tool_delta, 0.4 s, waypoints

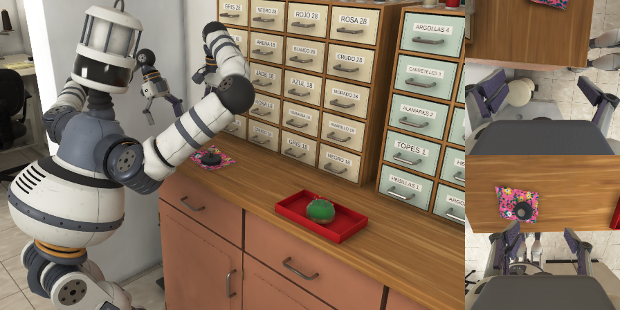R -32 415 1254, 6 100 6, 66 0 -75, 80. L -235 531 1529, 31 91 -28, -67 0 -74, 120. Camera 1462, 0 40 92, 100 0 0

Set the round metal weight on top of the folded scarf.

done
